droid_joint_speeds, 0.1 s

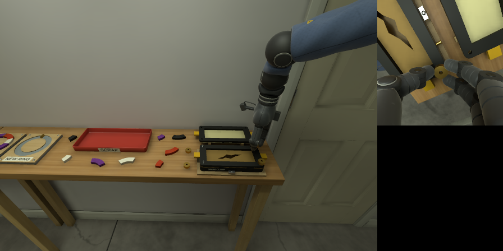R joints 135 35 -139 117 -57 23 -166, 691 -243 949, -1 0 -100, 86 -51 -1, 15, tips 0 -21 177, 15 16 178, -15 16 178. Torso joints 581. Base. Head 2 35. Camera 144 -3 1414, 82 3 -58, 3 -100 0

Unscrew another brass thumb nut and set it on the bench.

[-0.28, 0.24, 0.47, -0.03, -0.44, -0.12, 1.37, 0.85, 0.000, -0.024, 0.000, 0.000, 0.032, 0.000, 0.000, 0.042, 0.000, 0.001, 0.000, 0.000, 0.00, 0.00, 0.00]
